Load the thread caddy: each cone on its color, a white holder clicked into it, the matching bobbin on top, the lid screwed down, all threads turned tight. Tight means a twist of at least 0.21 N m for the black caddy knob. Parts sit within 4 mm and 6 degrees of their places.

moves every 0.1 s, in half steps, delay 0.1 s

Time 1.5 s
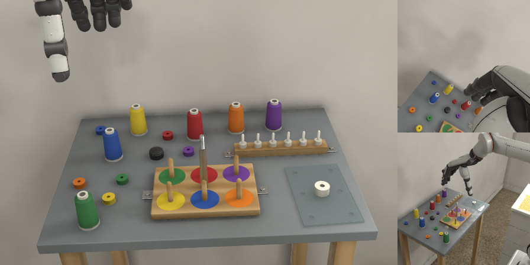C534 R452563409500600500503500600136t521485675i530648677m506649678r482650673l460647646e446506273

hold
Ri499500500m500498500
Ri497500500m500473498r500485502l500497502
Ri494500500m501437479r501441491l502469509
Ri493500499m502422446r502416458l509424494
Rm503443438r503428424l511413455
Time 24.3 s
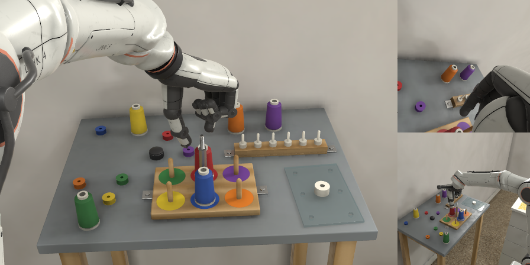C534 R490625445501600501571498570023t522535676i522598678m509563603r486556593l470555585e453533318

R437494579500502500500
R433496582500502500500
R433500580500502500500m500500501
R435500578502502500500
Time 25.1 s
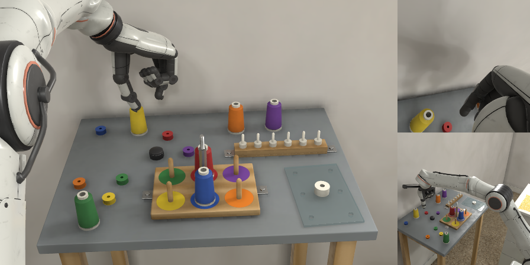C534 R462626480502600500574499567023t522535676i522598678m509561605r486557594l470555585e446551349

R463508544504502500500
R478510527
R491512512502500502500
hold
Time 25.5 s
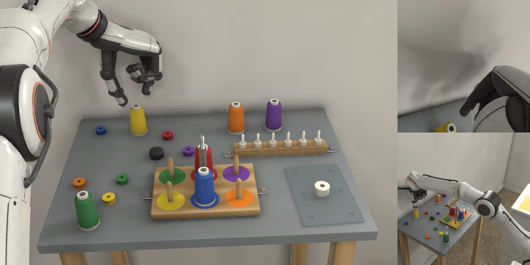C534 R455628488502600500575498566023t522535676i522598678m509561605r486557594l470555585e442562359

R500500500
hold
hold
R502512498
R502526498
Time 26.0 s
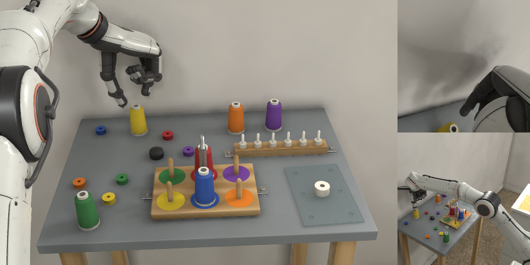C534 R455629489501600501575499567023t522535676i522598678m509561605r486557594l470555585e442562359

R502536498
R502534498
R502526498
R502516496
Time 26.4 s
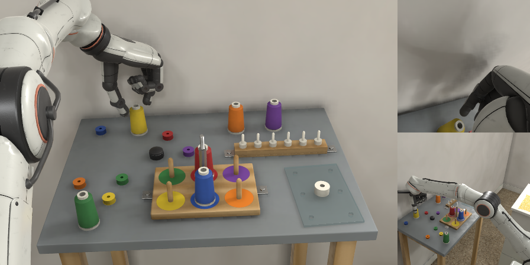C534 R455636489501600501574499567023t522535676i522598678m509561605r486557594l470555585e442563359

R500506498
hold
R500498498
hold
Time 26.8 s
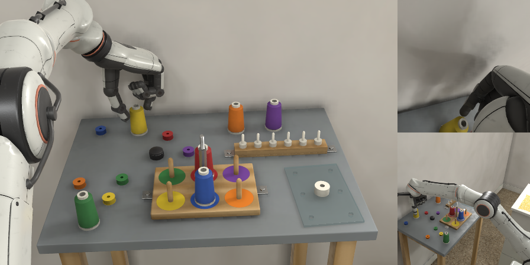C534 R455639489501600501575499567023t522535676i522598678m509561605r486557594l470555585e442563360

Rt500502500i500497500
Rt500504500i500495500
hold
Rt499504501i499495500
Rt500503500i500495500
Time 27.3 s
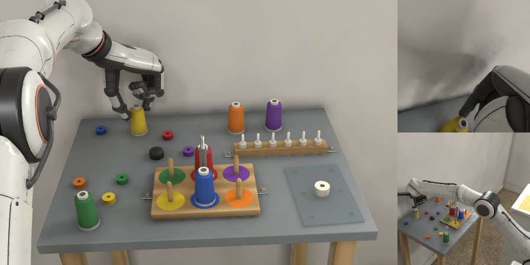C534 R455639489501600501575499567017t522539676i522594678m509561605r486557594l470555585e442563359

Rt500504500i500494500
Rt500505500i500494500
Rt500502499i500496499
Rt501508498i501492497m500500497r500500497l500501498
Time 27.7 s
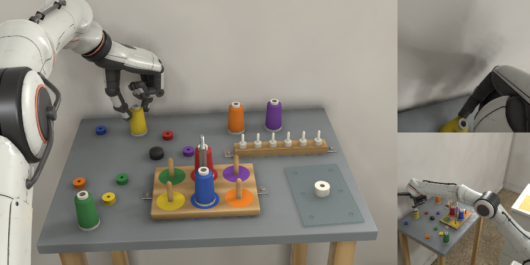C534 R455638489501600501575499567013t521541677i522590679m509562605r486557594l470555585e442563359

Rt501514496i502487495m500499495r500500496l501500496
Rt501516496i502486496r500500496l501501496
Rm500500495r500500496l501501496
R502494498m500500495r500500496l501501496
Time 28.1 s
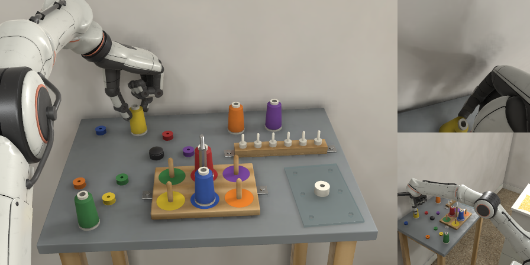C534 R455639489501600501575499567011t522542676i522588678m509561601r486557590l470556581e442563359

R502478496i502486496r500500496
R503460490m500500496r499501496l500501497
R510446469m500500496r499501496l500501497
R521442441
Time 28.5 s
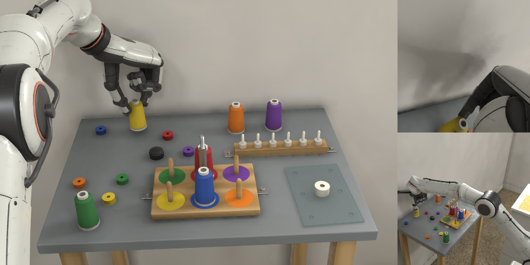C534 R456633488501600501574499567011t522542676i522588678m509562596r486557585l470557577e442561358

R529448419m500500496r500501496l500501497
R531460408
R534472402498498500500m500501497r500502498l500501498
R534476402
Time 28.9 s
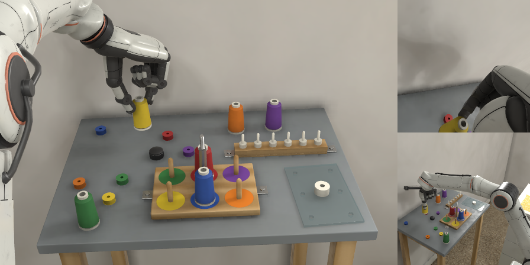C534 R461623470501600502574498567011t522542676i522588678m509562591r486558581l469559573e445546343

R534482400m500502498r499502499l500501499
R534484402
R534488400
R534490400498498500500
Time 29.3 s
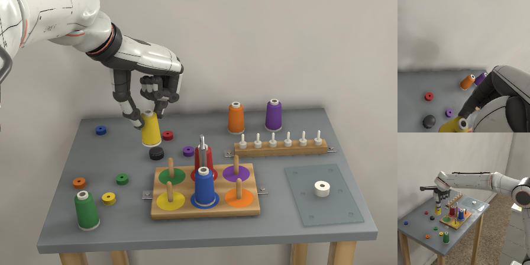C534 R469620449501600502574498567012t522542676i522588678m509564589r485560580l469560573e447535323

R534492404
R531496412
R524500427
R519504445
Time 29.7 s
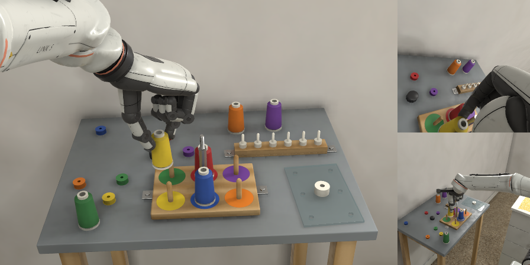C534 R475619429501600502573498568012t522542676i522588678m509564589r485560580l469560573e448529303

R512508467
R507512484
hold
hold
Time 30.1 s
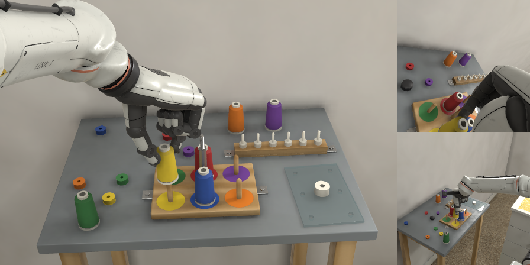C534 R477621423501600502573498568012t522542676i522588678m509564589r485560580l469560573e448528296

R500498498498500500500
hold
hold
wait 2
R500498500
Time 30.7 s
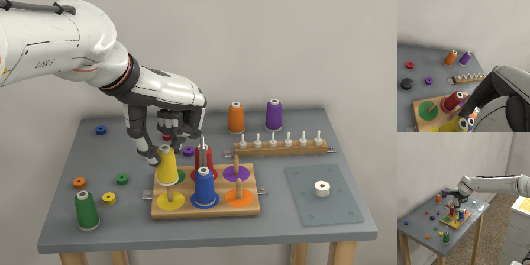C534 R477621423501600501573499568012t522542676i522588678m509564589r485560580l469560573e448528297

hold
R500500500
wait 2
R500498498
R502506498
R504518498
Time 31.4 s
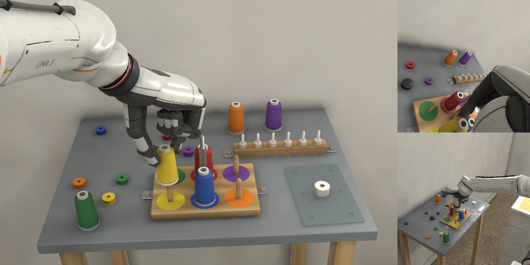C534 R477621423501600501573499568012t522542676i522588678m509564589r485560580l469560573e448528297

R504530498
R502538498
R500540498
R500534498502500500500
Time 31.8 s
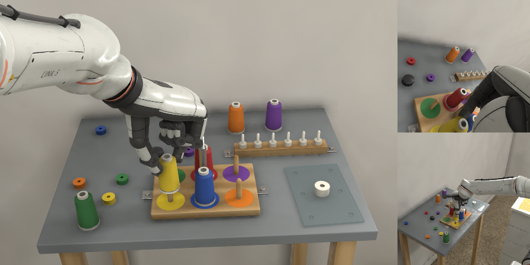C534 R478627423501600500573499568012t522542676i522588678m509564589r485560580l469560573e448529299

R500526498
R500520498
R500512498
hold
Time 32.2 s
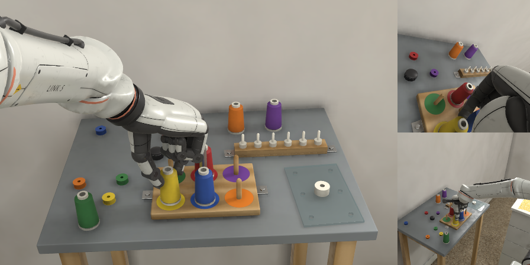C534 R478634423501600501573499568012t522542676i522588678m509564589r485560580l469560573e449529301

hold
Rt500511497i502489497r500501499
Rt500504499i501496499r500501500
Rt500499500i500501500r500499500
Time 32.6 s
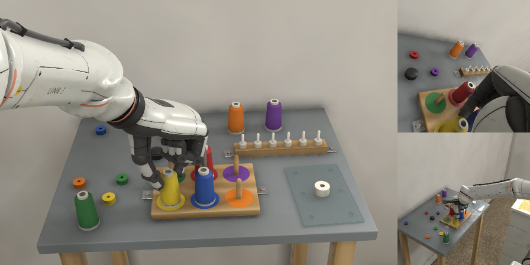C534 R478634423501600501573499568012t522542676i522589678m509564589r486560579l469560572e449529301

Rt500499500r500499500
Rt500498500i499502500
Rt500498500i499502500
Rt500494500i500507500m500499502r500500502l500499502
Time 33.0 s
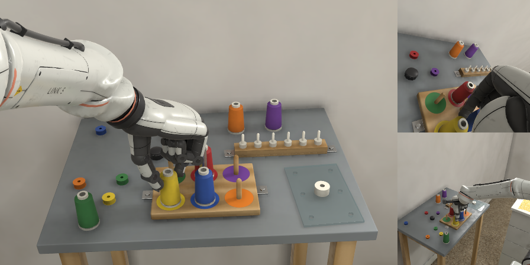C534 R478634423501600501573499568016t522540677i522591678m509564589r486559580l469560572e449529301

Rm500500503r500499505
Rt500497500i500505500m500498510l501498504
Rm500500508r500498509l501497508
R500496500m500499506l501498505
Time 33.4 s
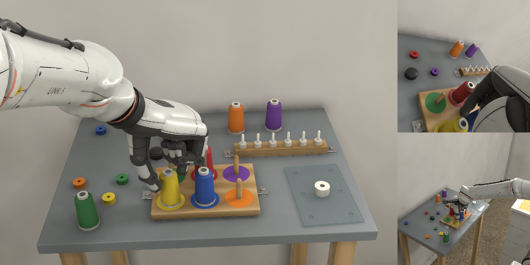C534 R478635423501600501573499568023t521535677i522598678m509562595r486558584l469558576e449529301

R500480500m500500503r500499506
R502464500m499500503r500500503l501500502
R504454502m499500503r500500503
R507458512m500500503l500500502
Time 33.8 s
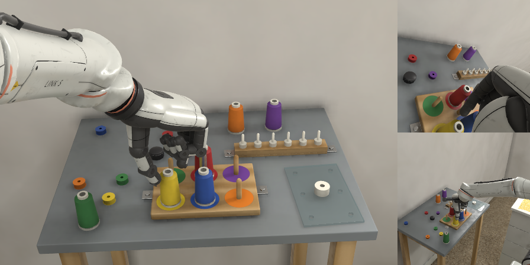C534 R478629423501600501573499568023t521535677i522598678m509562600r486557592l469556581e448529300

R522466539500498500500m500500503l500500502
R534476564m500500503r500500501l500500502
R543486583500496500500m500500503
R547492589500496500500l501499501
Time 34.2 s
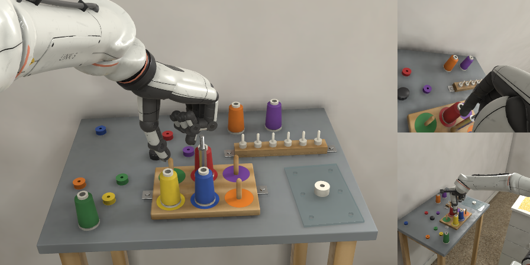C534 R483623433500600501573499569023t521535677i522598678m509561604r486557594l469556584e450530305

R549498589502496498500
R549500589502496498500
R549502589502494498500
R549504591504494498500
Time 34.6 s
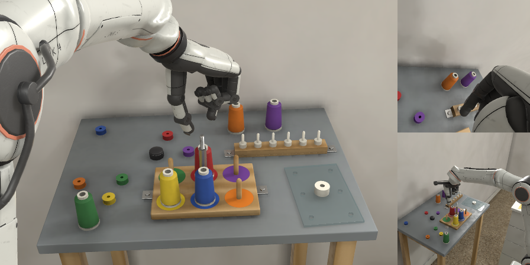C534 R494623453501600499570500572023t521535677i522598678m509561605r486557594l470555584e454535324

R549506589504496500500
R549508589504496500500
R547510587504496498500
R542510578504496498500
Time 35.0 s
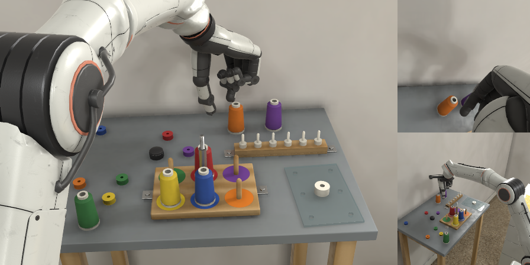C534 R504625473500600499567500574023t521535677i522598678m509561605r486557594l470555584e461547342

R534510564
R527512550
R516512531
R507512514
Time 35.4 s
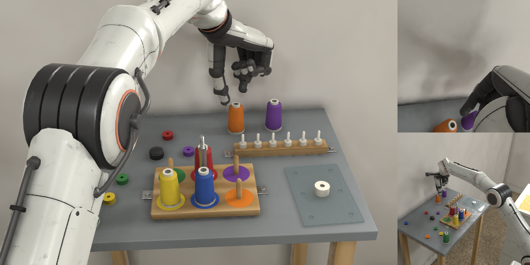C534 R511628486500600500566500575023t521535677i522598678m509561605r486557594l470555584e466561356

R502506504
hold
hold
hold
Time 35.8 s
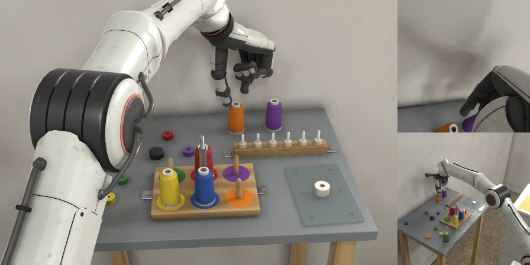C534 R512629487501600501566499575023t521535677i522598678m509561605r486557594l470555584e467564358

hold
hold
R498496498
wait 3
R500512498500498500500
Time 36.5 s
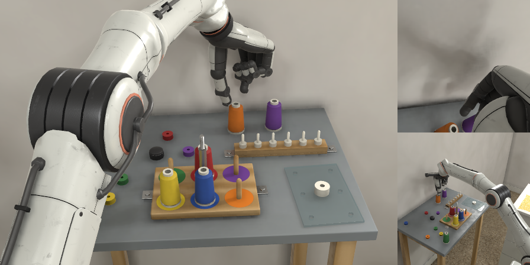C534 R511629487501600501566499575023t521535677i522598678m509561605r486557594l470555584e466563357

R500526496
R500536496
R500534498
R500526498
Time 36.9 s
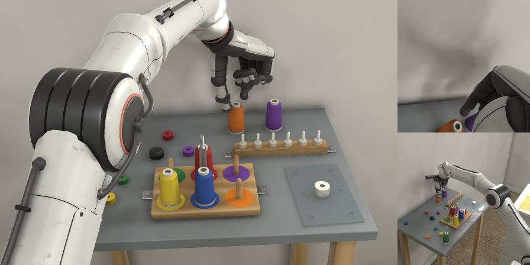C534 R512634487501600501565499576023t521535677i522598678m509561605r486557594l470555584e467563357

R500516498
R500504498
hold
hold
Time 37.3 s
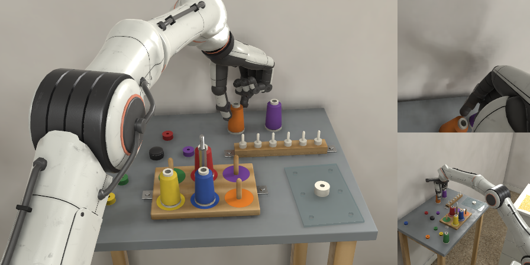C534 R512638487501600501565499576023t521535677i522598678m509561605r486557594l470555584e467564358

Rt500503500i500496500
Rt500505500i500494500
Ri500494500
Rt500504500i500494500
Rt500504500i500494500
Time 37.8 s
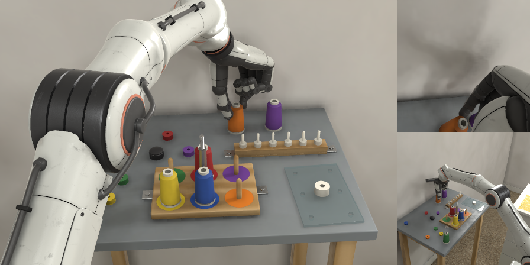C534 R512638487501600501565499576016t522540677i522593678m509561605r486557594l470555584e467564358

Rt500504500i500493500
Rt499500500i500497499
Rt500505499i501493498m500500499r500500498l500500499
Rt501511497i502488496m500500496r500500496l501501496
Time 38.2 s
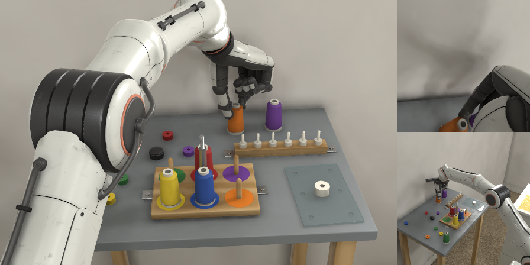C534 R512638487501600501565499576013t521541677i522589679m509562605r486557594l470555584e467564358

Rt501516496i502486496r500500496
Rm500500495r500500496l501501496
Rt501516496i502485496m500500495r500500496l501501497
R500496498r500500496l501501497
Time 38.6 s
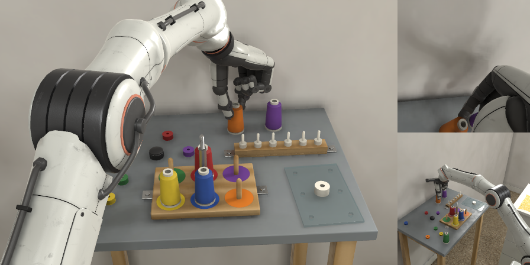C534 R512638487501600501565499576011t521542677i522588678m509562600r486557589l470556580e467564358

R500480498m500500496r500501496l500501497
R498460492m500500496r500501496l500500497
R498442470t502516496m500500496r500501496l500501497
R499436446m500500496r499501496l500501497
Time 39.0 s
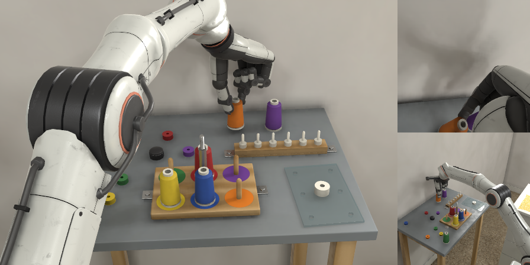C534 R511633486501600501565499576011t521542677i522588678m510562595r486557584l470557576e466563357

R498438426m500500496
R497446414500502500500m500501496r499502498l500501498
R495456406
R496464402
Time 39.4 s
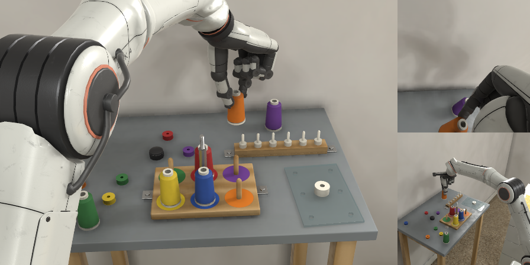C534 R511621469501600503566497575012t522542677i522588678m510563590r486559581l469559573e464548343

R498470402m499501499r500502498
R498476402
R496480400496502502500
R496486400
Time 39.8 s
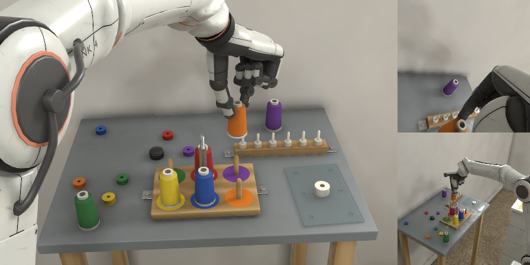C534 R510615448501600503566497575012t522542677i522588678m509564589r486561579l469559572e459536324

R498496402
R497506408
R496520428
R497528448
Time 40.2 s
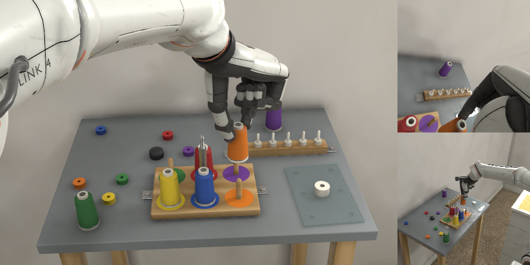C534 R509615428501600502567498574012t522542677i522588678m509564589r486561579l469559572e454530306

R500530472
R501522490
R500512498
hold
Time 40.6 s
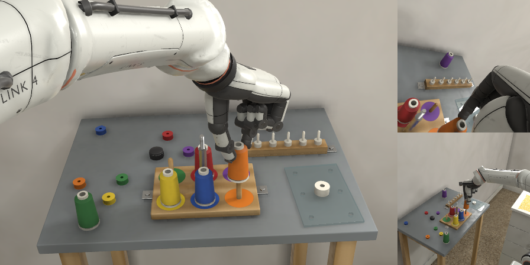C534 R509621423501600501567499575012t522542677i522588678m509564589r486561579l469559572e453529302

hold
R504504500
R506508502
hold
hold
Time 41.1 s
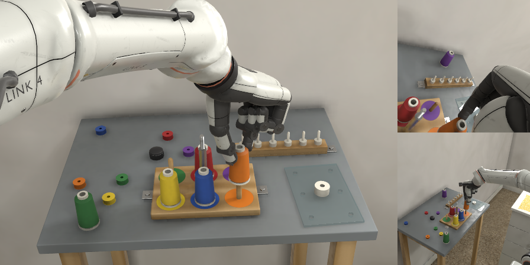C534 R510622424501600501567499575012t522542677i522588678m509564589r486561579l469559572e453529303

hold
R500516498
R502534500
R502546500
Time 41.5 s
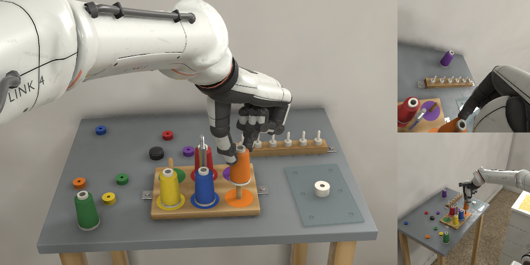C534 R510623424501600501567499574012t522542677i522588678m509564589r486561579l469559572e453529303

R500542498
R500534498
R500522500
R500510500
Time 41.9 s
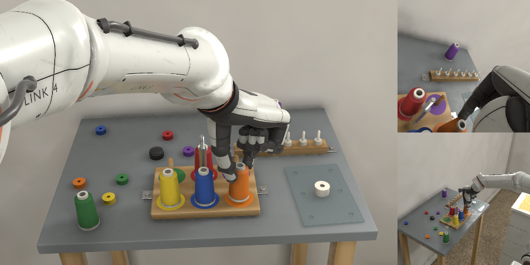C534 R510632424500600501567499575012t522542677i522587678m509564589r486561579l469559572e455530306

R502504498
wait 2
R502500500t501512497i502490497
Rt500504499i500497499
R502500498t500499500i500501500
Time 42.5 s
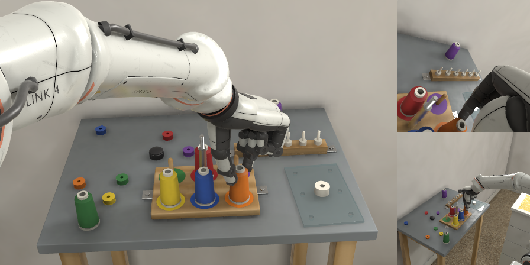C534 R510633424500600501567499574012t522541677i522587678m509564589r486561579l469559572e455530306

R502496498t500499500
R500480498t500499500i500502500
R498458498t500498500i500502500
R490434497t500495500i499507500m500499502r500499502l500499502
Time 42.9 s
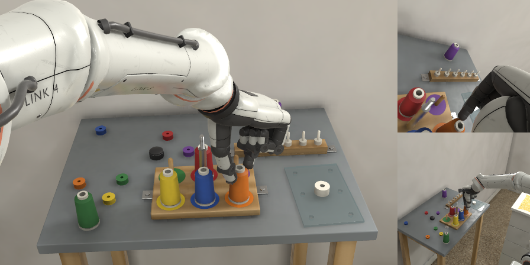C534 R510631424501600501567499574015t522539677i522589678m509564589r486561579l469559572e455530306

R478420497500498500500i499509500m500500503
R448426491500494500500t499497500m500498510r500497509l501497507
R423442488500494500500i500503500m500499506r500498506l501498505
R405462485500494500500m500499510l501497505
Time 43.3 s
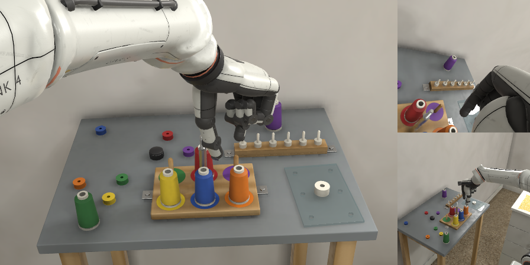C534 R502616423501600502565498576024t522535677i521598678m509562595r486558585l469557577e451529299

R399478484498492500500m500500507r500500503l501498504
R397492484498490502500t500501500m500500507
R397502484498490502500r500500503
R395510484498492502500m500500502r500500503l501500502
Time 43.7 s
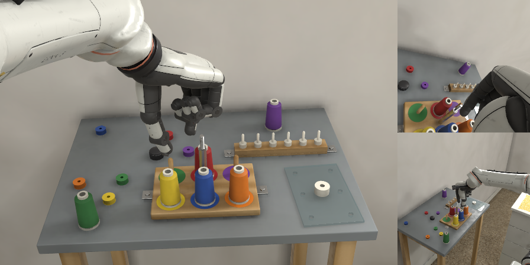C534 R481611420502600502560498580023t521535677i522598678m509561604r486558589l470554582e448528289

R395516484498492502500r500500503l500501502
R399522484500490504500r500500503
R401528484500490504500l500501501
R405536487500492502500
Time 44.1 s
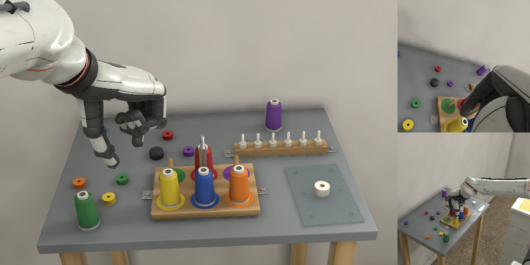C534 R459615416502600502555497583023t521536677i522598678m509561605r486558593l470555584e448528284

R413542487498494502500
R433548488
R454546493500496502500
R478538497
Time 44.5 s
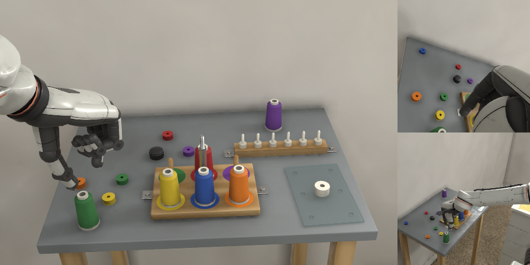C534 R442624414502600501553498585023t521536677i522598678m509561605r486558593l470555584e448528285

R492526498
R500514498
R500502498500500502500
hold
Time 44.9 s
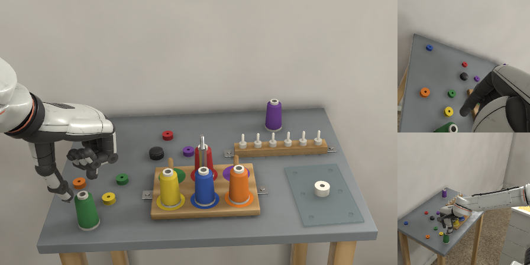C534 R440629414502600502552498586023t521536677i522598678m509561605r486558593l470555584e448528287

hold
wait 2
R502500500
R504500500
hold
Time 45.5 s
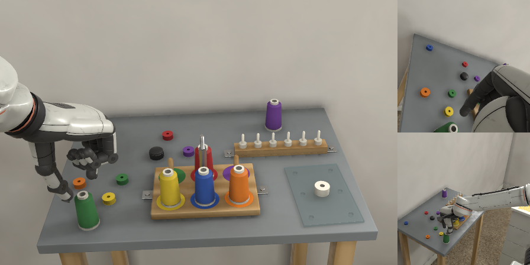C534 R440629414501600501552498586023t521536677i522598678m509561605r486558593l470555584e448528287

hold
hold
R500514500
R498528500
R500534498
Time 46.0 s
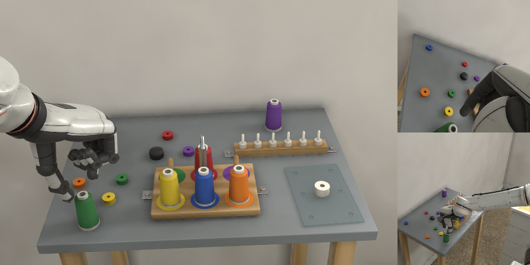C534 R440630414501600501552498586023t521536677i522598678m509561605r486558593l470555584e448528288

R500532498
R500526498
R500518498
R502508498
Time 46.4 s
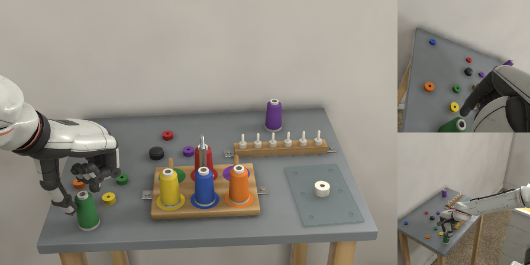C534 R440637414501600501552498586023t521536677i522598678m509561605r486558593l470555584e447528291

R502502500
hold
hold
Rt500504500i500496500
Rt500506500i500494500
